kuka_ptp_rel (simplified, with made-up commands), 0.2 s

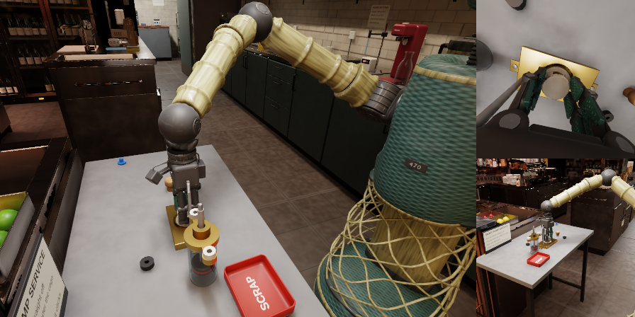R joints 126 34 39 91 -58 -66 -130, 823 -261 55, 0 0 -100, -25 -97 0, 44. Torso joints 480. Base. Camera 1037 231 496, -53 -70 -48, -81 59 3

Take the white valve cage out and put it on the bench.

PTP_REL {A1 0.14, A2 0.02, A3 0.02, A4 -0.01, A5 0.10, A6 -0.14, A7 -0.05}
GRIP(7.8)
